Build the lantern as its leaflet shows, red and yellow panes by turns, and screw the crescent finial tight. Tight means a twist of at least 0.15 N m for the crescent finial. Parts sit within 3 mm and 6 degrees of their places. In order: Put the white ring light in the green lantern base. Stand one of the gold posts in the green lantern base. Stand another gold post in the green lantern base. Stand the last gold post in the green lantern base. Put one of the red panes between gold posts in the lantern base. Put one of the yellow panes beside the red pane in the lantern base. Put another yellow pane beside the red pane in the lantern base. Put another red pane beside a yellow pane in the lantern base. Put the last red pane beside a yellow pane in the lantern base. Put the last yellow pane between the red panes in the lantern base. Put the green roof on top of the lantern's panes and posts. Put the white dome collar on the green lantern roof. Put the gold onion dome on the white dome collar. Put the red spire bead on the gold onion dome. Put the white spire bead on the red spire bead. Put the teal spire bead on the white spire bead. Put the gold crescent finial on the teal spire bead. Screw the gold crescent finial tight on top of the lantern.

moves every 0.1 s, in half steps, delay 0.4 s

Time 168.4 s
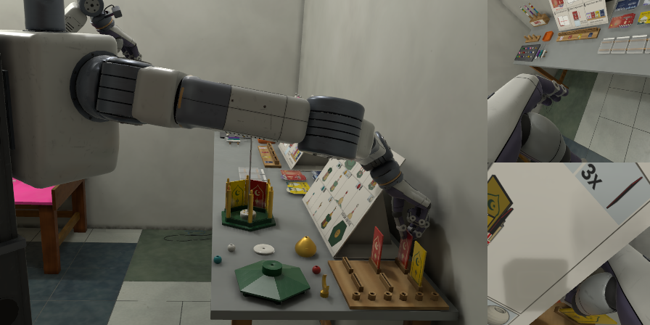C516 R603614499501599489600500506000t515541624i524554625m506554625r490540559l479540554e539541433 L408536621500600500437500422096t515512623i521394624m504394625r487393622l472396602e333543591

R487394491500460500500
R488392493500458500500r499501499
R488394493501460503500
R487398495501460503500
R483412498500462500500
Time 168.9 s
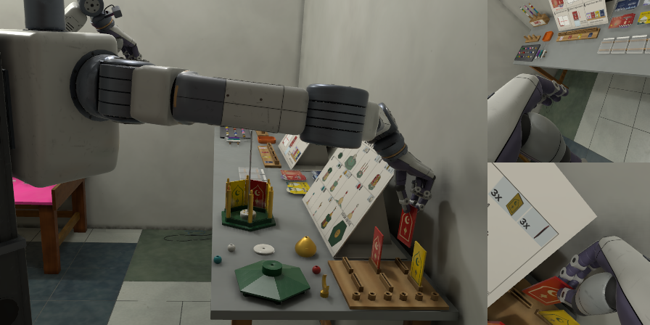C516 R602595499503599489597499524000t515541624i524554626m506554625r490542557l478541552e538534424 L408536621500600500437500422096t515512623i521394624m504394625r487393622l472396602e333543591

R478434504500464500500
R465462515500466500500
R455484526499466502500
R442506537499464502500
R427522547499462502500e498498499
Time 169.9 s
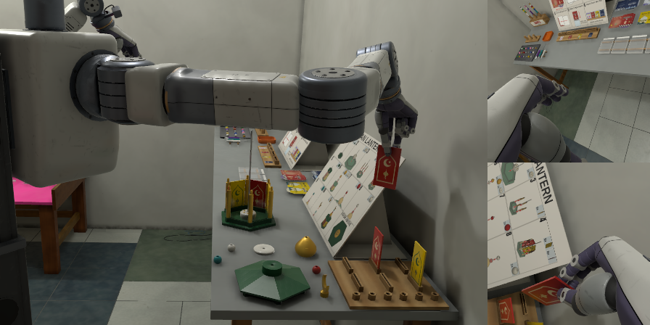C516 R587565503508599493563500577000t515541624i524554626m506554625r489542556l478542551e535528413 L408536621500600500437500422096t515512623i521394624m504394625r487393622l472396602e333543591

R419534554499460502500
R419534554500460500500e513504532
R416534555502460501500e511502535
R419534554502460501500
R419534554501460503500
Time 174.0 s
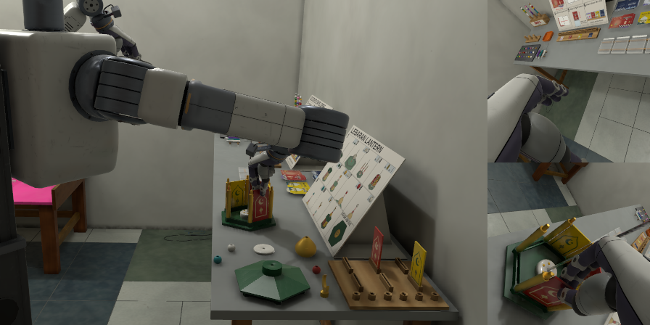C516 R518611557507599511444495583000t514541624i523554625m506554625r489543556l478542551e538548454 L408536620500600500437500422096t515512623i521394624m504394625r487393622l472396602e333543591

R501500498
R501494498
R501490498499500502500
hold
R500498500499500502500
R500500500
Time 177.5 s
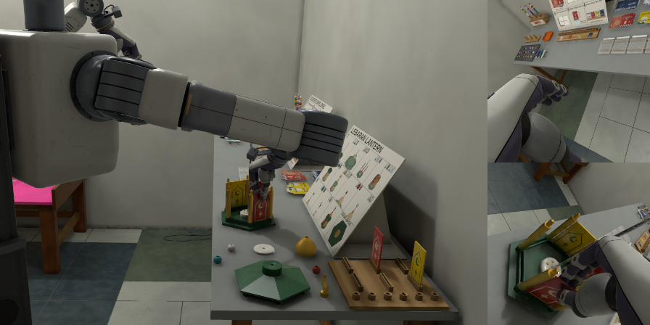C516 R519614557506599510444495583001t514539625i523555626m506555625r489543556l478542551e538550454 L408536621500600500437500422096t515512623i521394624m504394625r487393622l472396602e333543591

Rr500500502l501499504
Rr500500502
Rr500500502
Rr500500502l500500501
Rr500500502
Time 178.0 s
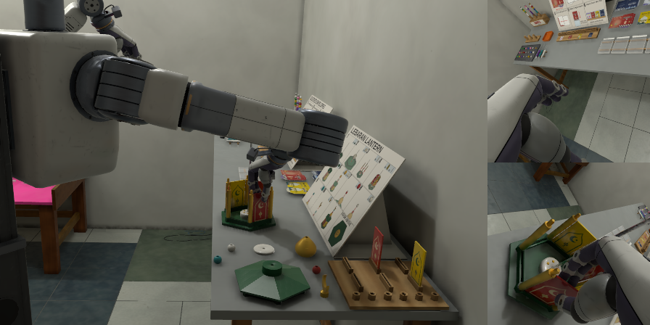C516 R519615557506599510444495583013t515533625i523561625m506561625r490540561l478539556e538550454 L408536621500600500437500422096t515512623i521394624m504394625r487393622l472396602e333543591

Rr500500502
hold
hold
hold
R500498500
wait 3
R500478500
R501456498i500501500
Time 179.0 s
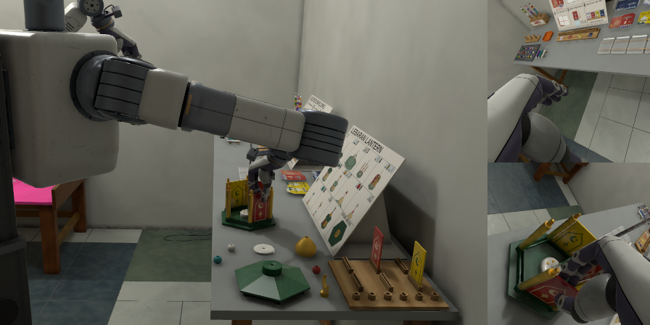C516 R519615557506599510444495583013t515533625i524560625m506561625r490540566l479539559e538550454 L408536621500600500437500422096t515512623i521394624m504394625r487393622l472396602e333543591

R508448493500510500500
R517456482499520502500t500499500m500501500
R526464473499530502500e508468464
R531470467499536502500t500498500i500501500
R533476463500540500500m500501500
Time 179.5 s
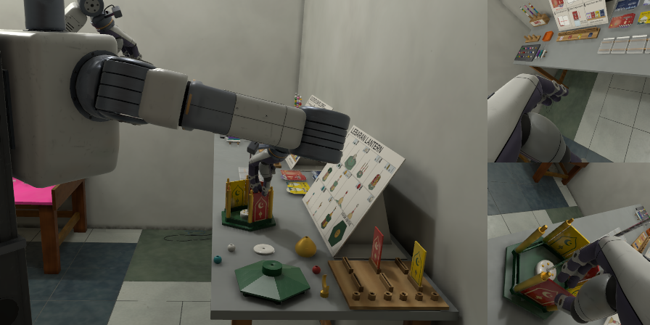C516 R519609556506599510445495583013t515533625i524561625m506561625r490540566l479539559e538548453 L408536621500600500437500422096t515512623i521394624m504394625r487393622l472396602e333543591

R534482462500540500500
R537484461497540501500
R538490459497540501500
R541494458499540502500
R540500456500540500500
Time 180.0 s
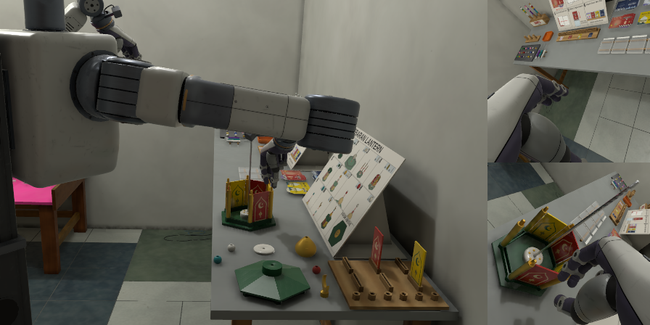C516 R526601549508599508471495596016t515531625i524562625m506562625r490540566l479539559e540541443 L408536621500600500437500422096t515512623i521394624m504394625r487393622l472396602e333543591

R542502455498540499500
R543504453497540501500
R542504455499540502500
R542504455497540501500
R542504455498540499500e495490472
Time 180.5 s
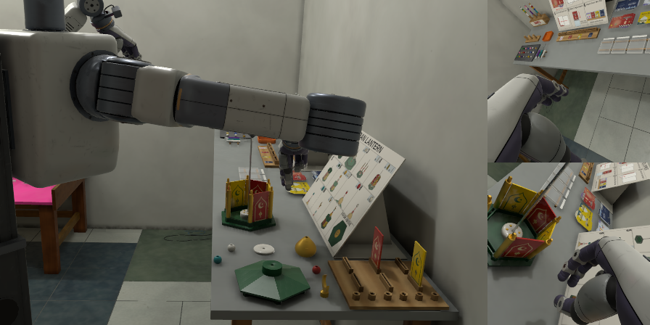C516 R536599538510599504506496600017t515531625i524562625m506563625r490540566l479539559e539539432 L408536621500600500437500422096t515512623i521394624m504394625r487393622l472396602e333543591

R543504453498540499500
R543504453500540500500
R542504455499540502500
R544504456497540501500
R545504454497540501500
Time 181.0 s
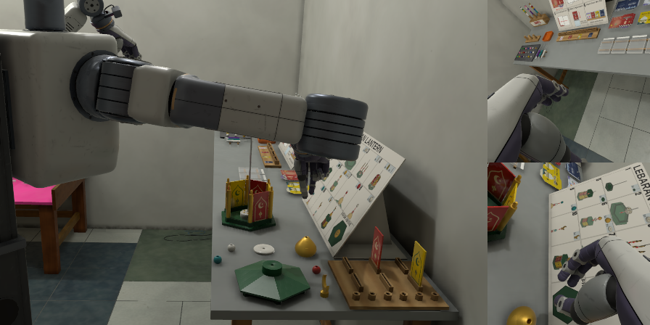C516 R547600526510600499541497591017t515531625i524562625m506563625r490540566l479539559e538538423 L408536621500600500437500422096t515512623i521394624m504394625r487393622l472396602e333543591

R543504453497540501500
R543502453498540499500
R542504455498540499500
R544504456498540499500
R544504456499540502500
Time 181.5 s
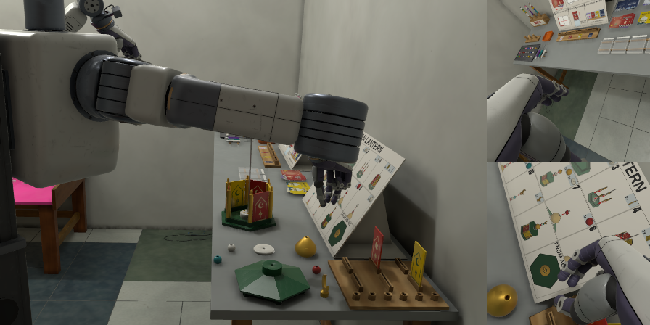C516 R558601513507600495570498571017t515531625i524562625m506563625r490540566l479539559e536538416 L408536621500600500437500422096t515512623i521394624m504394625r487393622l472396602e333543591

R546504457499540502500
R551508464497540501500
R557510478498540499500
R564514491498538499500e513502539
R563518502498534499500e514506546
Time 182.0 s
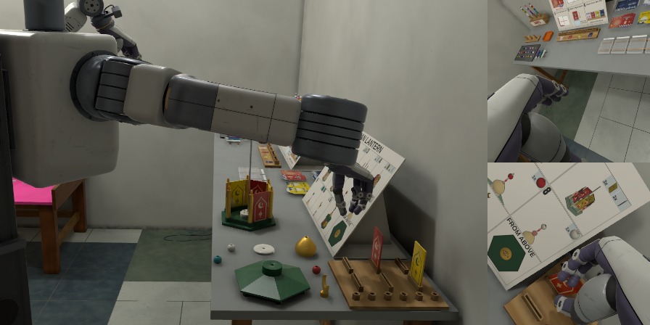C516 R569602502504600492591499542017t515531625i524562625m506563625r490540566l479539559e535538413 L408536621500600500437500422096t515512623i521394624m504394625r487393622l472396602e333543591

R548524503498526499500
R526530503500516500500
R511520501500506500500
hold
R500500500
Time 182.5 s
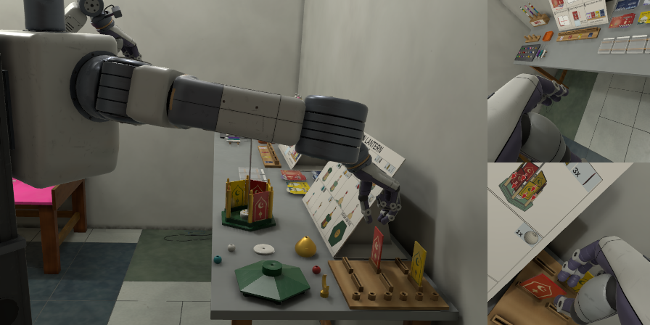C516 R584605498501599490599500510017t515531625i524562625m506563625r490540566l479539559e537539420 L408536621500600500437500422096t515512623i521394624m504394625r487393622l472396602e333543591

hold
hold
R499512502
R499524502t500502500i500499500
R499530502m500499500
R502526501
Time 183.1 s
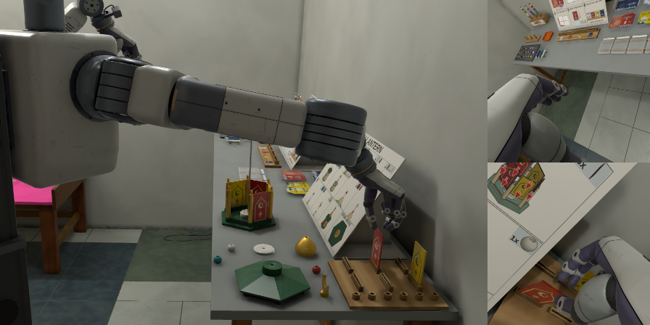C516 R587609498500599490600500506017t515531625i524562625m506563625r490540566l479539559e537541423 L408536621500600500437500422096t515512623i521394624m504394625r487393622l472396602e333543591

R502516501
R500506500m500499500
hold
Rt500506500i500495500m500495500
hold
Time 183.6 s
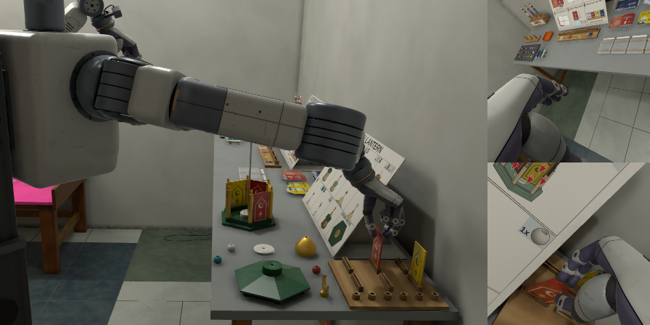C516 R587614498500599490600500506014t515532625i524561625m506562625r490540566l479539559e538542424 L408536621500600500437500422096t515512623i521394624m504394625r487393622l472396602e333543591

Rt500506500i500494500m500495500
Rt500506500i500494500m500495500
Rt500505500i500494500m500495500
Rt500502500i499498500m500495500
Rt501508497i498496498m500498498
